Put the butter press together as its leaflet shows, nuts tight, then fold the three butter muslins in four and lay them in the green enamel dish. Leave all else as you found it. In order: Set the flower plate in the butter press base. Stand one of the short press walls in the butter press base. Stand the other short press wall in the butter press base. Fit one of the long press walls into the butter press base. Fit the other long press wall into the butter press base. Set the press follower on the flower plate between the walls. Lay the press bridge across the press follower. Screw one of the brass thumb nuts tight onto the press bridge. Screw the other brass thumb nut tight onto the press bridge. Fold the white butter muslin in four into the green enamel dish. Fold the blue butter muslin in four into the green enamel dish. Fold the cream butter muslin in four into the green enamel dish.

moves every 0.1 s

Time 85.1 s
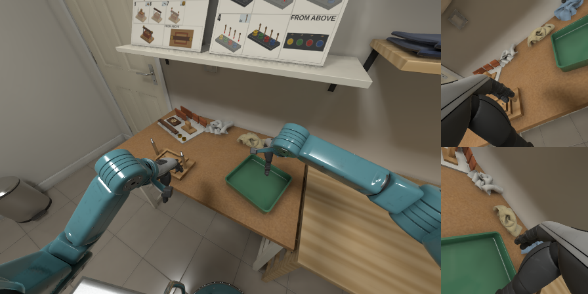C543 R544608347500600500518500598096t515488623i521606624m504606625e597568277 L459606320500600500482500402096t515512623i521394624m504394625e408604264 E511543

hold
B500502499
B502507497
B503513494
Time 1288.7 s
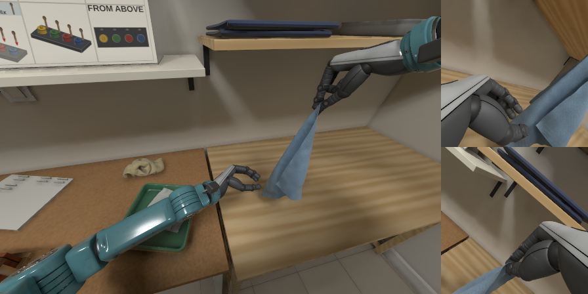C538 R555531329484596522471474592000t512544624i517552626m506545563e628521263 L527591324597525493492500400021t515471625i521436626m504435626e417590267 E488538

L506499507500513499500
L507499508499513499500
L506499509499512500500
L506499509500511500500
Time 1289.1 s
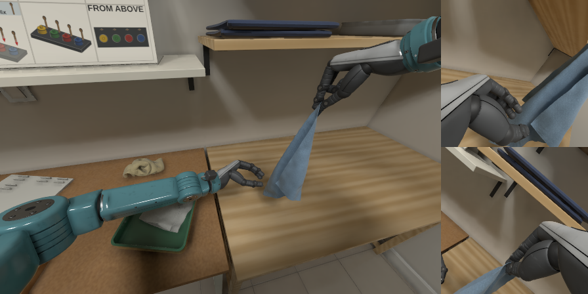C538 R555531329484596522471474592000t512544624i517552626m506545563e628521263 L530591327594523475474500403021t515471625i521436626m504435626e417566281 E488538

L505499509500511500500
L505500508500512500500
L505500507500511500500
L505500505500509500500e522491504
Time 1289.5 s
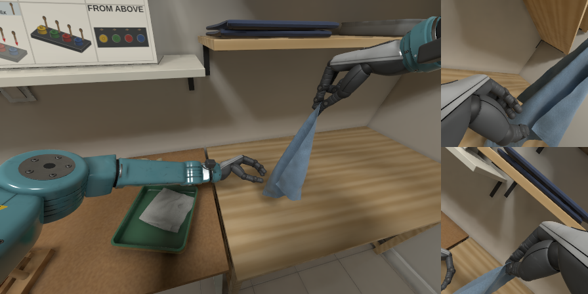C538 R555531329484596522471474592000t512544624i517552626m506545563e628521263 L532590330589523460459501409021t515471625i521436626m504435626e430548288 E488538

L504500503500507500500e515499502
L503500502500505500500e511501501
Le505501500
hold
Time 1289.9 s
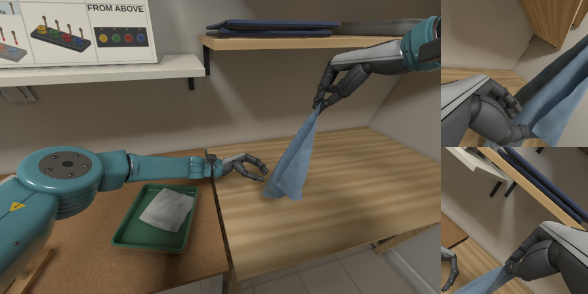C538 R555531329484596522471474592000t512544624i517552626m506545563e628521263 L533590331585523453452500412021t515471625i521436626m504435626e435548289 E488538

R500500500
hold
hold
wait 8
L502500500
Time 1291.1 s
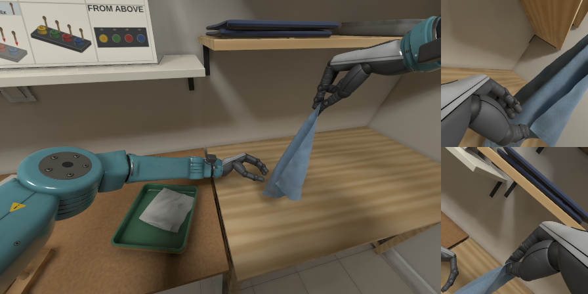C538 R555531329484596522471474592000t512544624i517552626m506545563e628521263 L533590331586523453452501412021t515471625i521436626m504435626e435548289 E488538

L505500500e503503500
L508500500e505505500
L511500500499500500500e506506500
L512501498e507506500
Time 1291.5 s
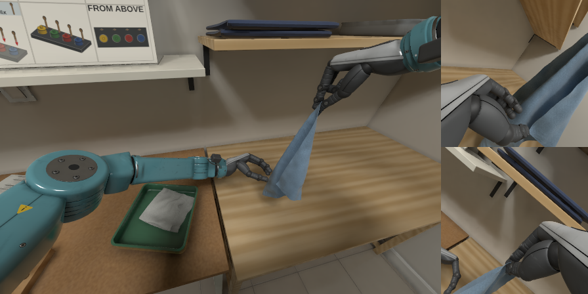C538 R555531329484596522471474592000t512544624i517552626m506545563e628521263 L537590331585522453452500412021t515471625i521436626m504435626e437550289 E488538

L511501497e506505500
L510500496e504504499
L509501495e502505499
L509500494e501505499
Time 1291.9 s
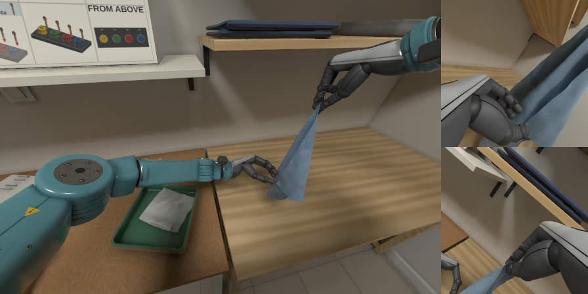C538 R555531329484596522471474592000t512544624i517552626m506545563e628521263 L541591329586522453452500412021t515471625i521436626m504435626e439552288 E488538

L508500492e499505499
L507500490e497505499
L506501490e496506499
L506501491e497506499
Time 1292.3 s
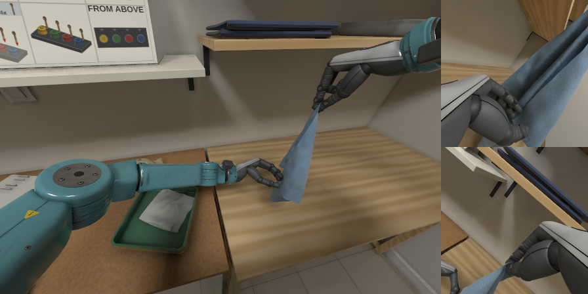C538 R555531329484596522471474592000t512544624i517552626m506545563e628521263 L544591325586522453452500412021t515471625i521436626m504435626e438554288 E488538

L505501492e497506499
L504500493e497506499
L502500495e498505499
Le499502499
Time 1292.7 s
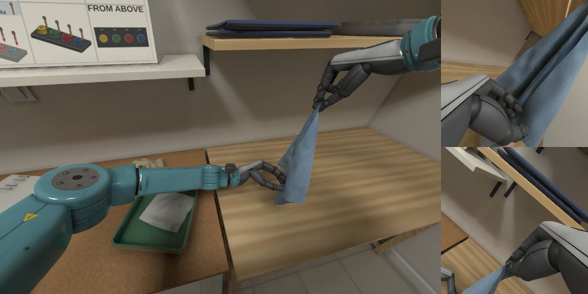C538 R555531329484596522471474592000t512544624i517552626m506545563e628521263 L545591322585522453452500412021t515471625i521436626m504435626e437557288 E488538

hold
hold
hold
hold
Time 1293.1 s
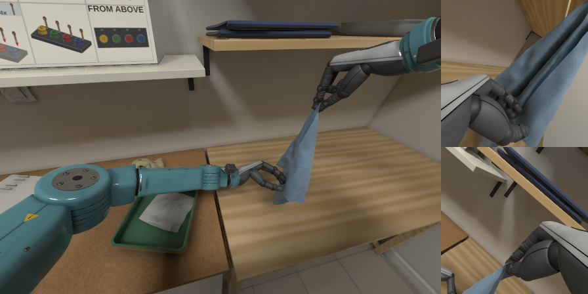C538 R555532329484596522471474592000t512544624i517552626m506545563e628521263 L545591322586522453452500412021t515471625i521436626m504435626e436557287 E488538

hold
hold
hold
hold
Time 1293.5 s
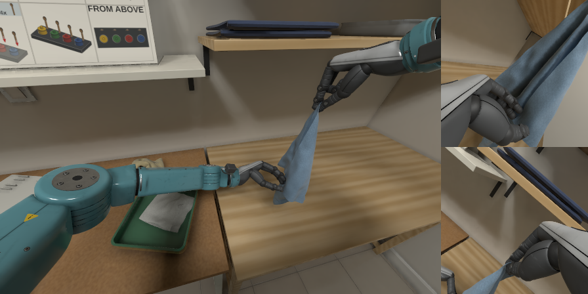C538 R555531329484596522471474592000t512544624i517552626m506545563e628521263 L545591322586522453452500412021t515471625i521436626m504435626e436557287 E488538

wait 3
R500500500501500499500 L499500500
R500500500501499499500 L497500501500499500500
R499500500501497498500 L494500502500498500500
R499500500501496497500e499502503 L492500503500498500500
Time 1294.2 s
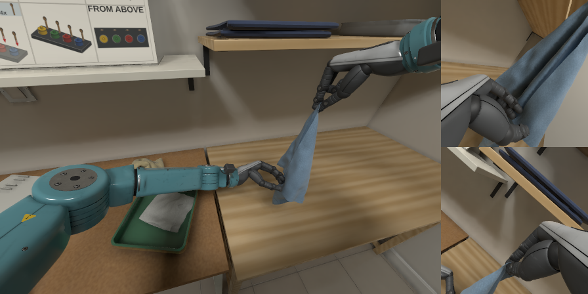C538 R555531329485596523469474591000t512544624i517552626m506545563e628522263 L544591323586522454453500412021t515471625i521436626m504435626e435557287 E488538

R499500500502496495500 L490500503500497500500
R499500500502495495500 L489500504500496500500
R498499499503494494500 L488500504500496500500
R498500499503493494500 L488500503500496500500
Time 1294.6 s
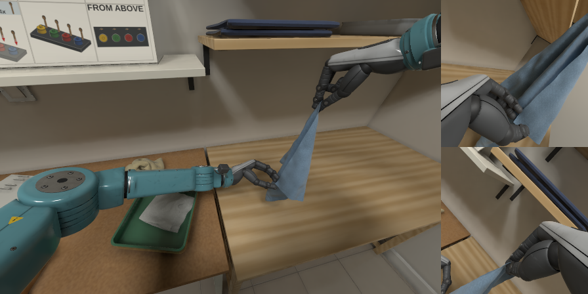C538 R555531329491596525460473588000t512544624i517552626m506545563e627521263 L540591324588523459458500409021t515471625i521436626m504435626e430558286 E488538

R498500499503493494500 L487500503500496500500
R498500500503493494500 L487500503500495500500
R498500499503493494500 L489500501500495500500
R499501499503494494500 L490500500500495500500
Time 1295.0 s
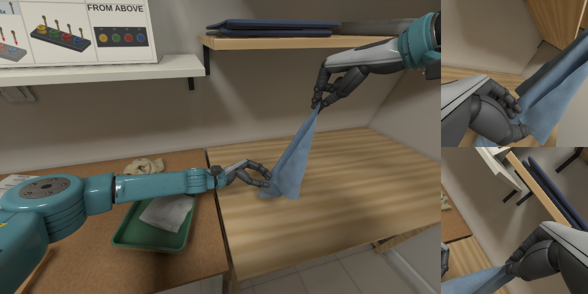C538 R554531329496596529449473582000t512544624i517552626m506545563e627520264 L535591326591523465464500407021t515471625i521436626m504435626e423561284 E488538

R499500499503494494500 L490500499500496500500
R498500499504493494500 L491500498500495500500
R498500499505493494500 L492501497500495500500
R498500498505494495500 L492501497500495500500
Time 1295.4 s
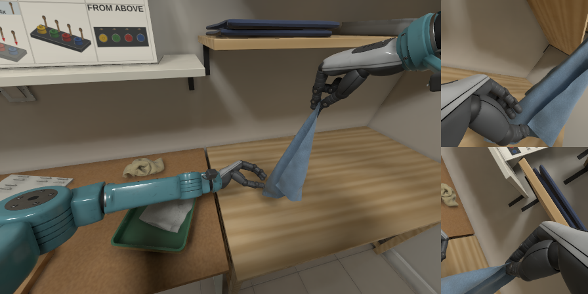C538 R554531329502594535439474575000t512544624i517552626m506545563e627520263 L531591325593523472471500404021t515471625i521436626m504435626e418566281 E488538

R498500498504494495500 L492500497500495500500
R498500499505494495500 L492500496500495500500
R498501499505493495500 L492500496500494500500
R499501498505493495500 L493500496500494500500
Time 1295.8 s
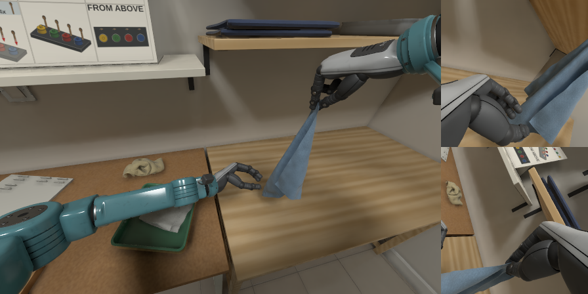C538 R553531328505591542431473567000t511544624i517552626m506545563e628521263 L527591324595523480479500402021t515471625i521436626m504435626e414573277 E488538

R499500498505494494500 L493501496500495500500
R498500498505494494500 L493501495500495500500
R498500498504493495500 L493501495500494500500e495515487
R499501497504494495500 L495501494500494499500
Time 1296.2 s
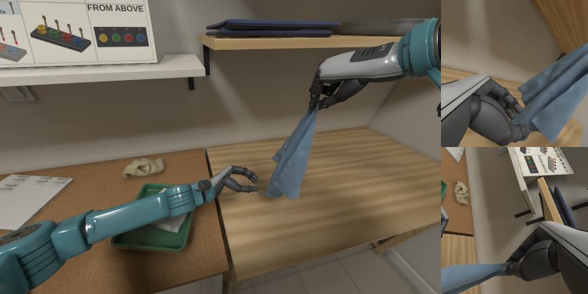C538 R552531328508587548423475558000t511545624i517552626m506545563e628522263 L524591322596523488487500401021t515471625i521436626m504435626e411580271 E488538

R499501497505494495500t508528486 L496500494500495499500
R498500498504495496500 L496501494500496500500
R498500499503496496500 L497501495500496500500
R499500499503496497500 L498501496500497500500
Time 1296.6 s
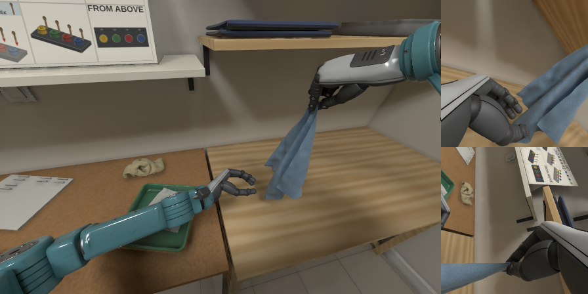C538 R552531327510584554417477551000t510545624i517552626m506545563e628523263 L523592320597523494494500400021t515471625i521436626m504435626e410586266 E488538

R500500499502497498500 L498499497500498500500
R500500499501498498500 L499500497500498500500
hold
hold
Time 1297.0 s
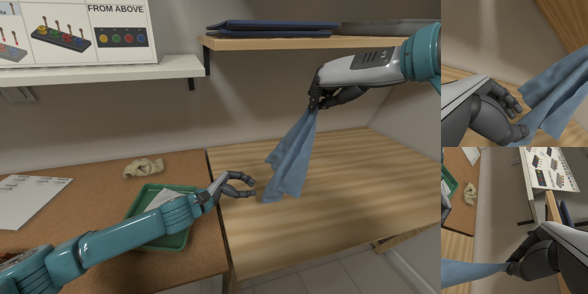C538 R552531327510582556415478547000t510545623i517552626m506545563e629524262 L522592319597523497497500400021t515471625i521436626m504435626e410588264 E488538

hold
hold
hold
R500500500501500500500
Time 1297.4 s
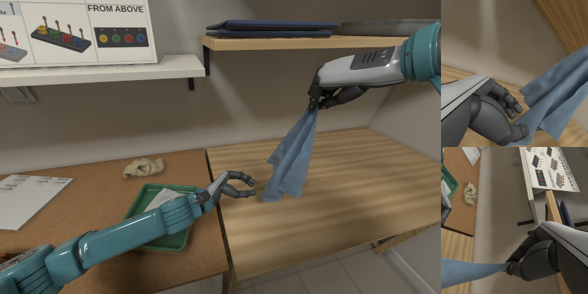C538 R552531327510582556415478547000t510545623i517552626m506545563e629524262 L522592319597523497497500400021t515471625i521436626m504435626e410588264 E488538

hold
hold
hold
hold
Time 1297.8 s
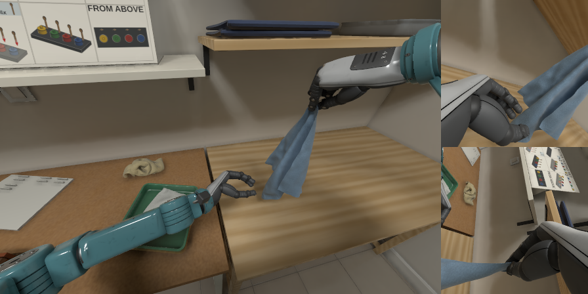C538 R552531327510582557415478547000t510545623i517552626m506545563e629524262 L522592319597523497497500400021t515471625i521436626m504435626e410588264 E488538

hold
hold
hold
hold
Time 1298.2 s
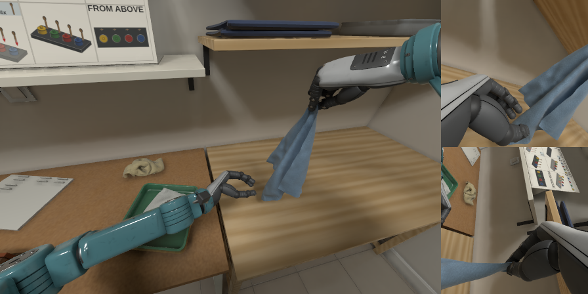C538 R552531327510582557415478547000t510545623i517552626m506545563e629524262 L522592319597523497497500400021t515471625i521436626m504435626e410588264 E488538

hold
hold
hold
hold
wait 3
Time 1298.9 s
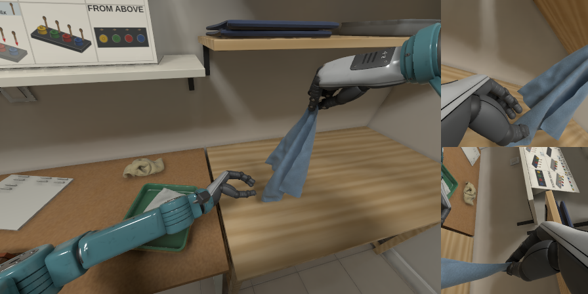C538 R552531327510582557415478547000t510545623i517552626m506545563e629524262 L522592319597523497497500400021t515471625i521436626m504435626e410588264 E488538

L499500504500501500500t500505500i500495500m500495500
L498500509
L498499514500502499500
L498499518500503499500i500498500
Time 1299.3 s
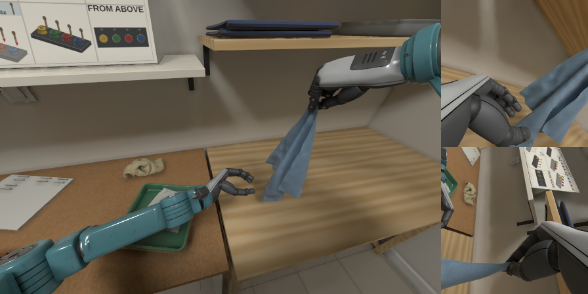C538 R552531327510582557415478547000t510545623i517552626m506545563e629524262 L522592323597522495495500400030t515476625i521431626m504430626e410586266 E488538

L499499523500503499500
L500499526500504499500
L501500526500504499500
L502500525500504499500
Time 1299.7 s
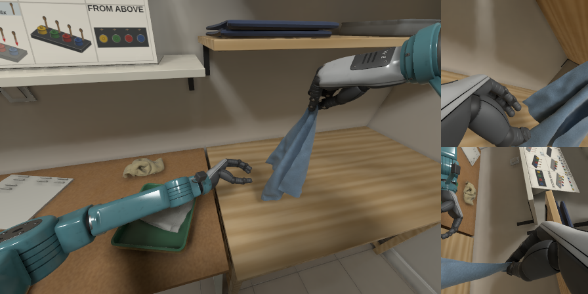C538 R552531327510582557415478547000t510545623i517552626m506545563e629524262 L522591333597521490490500401031t515476624i521430626m504430626e412576274 E488538

L504500524500504499500
L506500523500503499500
L508500522500503499500
L510501522500503499500
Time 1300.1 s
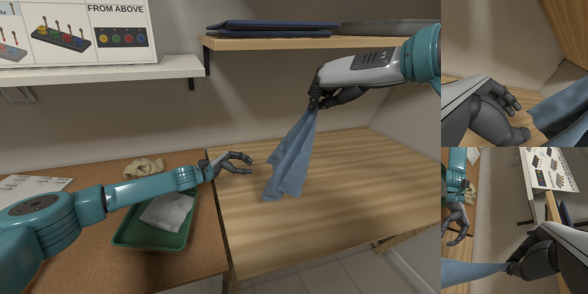C538 R552531327510582557415478547000t510545623i517552626m506545563e629524262 L524591342597519484484500401031t515476624i521430626m504430626e420567281 E488538

L514501522500503500500
L517502521500503500500
L520501518500503500500
L521501513500502499500e537502502
